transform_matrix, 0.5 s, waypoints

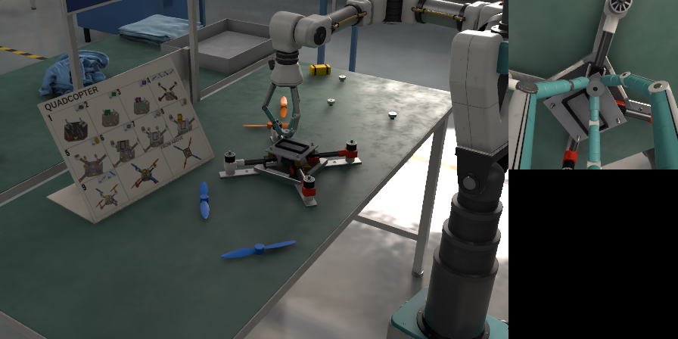R 502 162 88, 0 0 -100, -74 -67 0, 18, tips 0 -13 199, 15 9 199, -13 9 199. Base. Camera -512 1300 817, 62 -62 -49, -71 -71 0
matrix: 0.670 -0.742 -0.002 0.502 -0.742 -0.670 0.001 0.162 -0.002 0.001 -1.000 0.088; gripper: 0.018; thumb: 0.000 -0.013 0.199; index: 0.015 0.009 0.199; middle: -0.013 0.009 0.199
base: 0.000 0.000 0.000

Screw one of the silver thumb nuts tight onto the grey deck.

matrix: -0.511 -0.859 -0.001 0.503 -0.859 0.511 0.005 0.160 -0.003 0.003 -1.000 0.088; gripper: 0.004; thumb: 0.001 0.001 0.194; index: -0.009 -0.002 0.189; middle: 0.006 -0.001 0.191
base: 0.000 0.000 0.001
